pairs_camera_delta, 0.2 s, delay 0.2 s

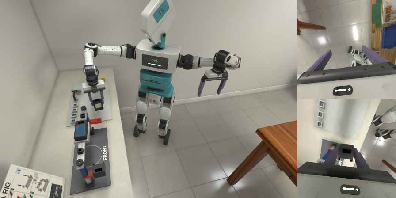R -349 25 1080, -5 74 68, 93 -22 30, 58. L 394 -38 1025, -4 74 67, -98 11 -18, 128. Base. Camera 989, 4 -74 -67

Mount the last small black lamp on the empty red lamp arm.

R: position x=+21 y=+26 z=-28 rotation rx=-1.4 ry=+7.2 rz=+6.7 grip=-10 | L: position x=+0 y=+0 z=+0 rotation rx=+0.0 ry=-0.1 rz=+0.1
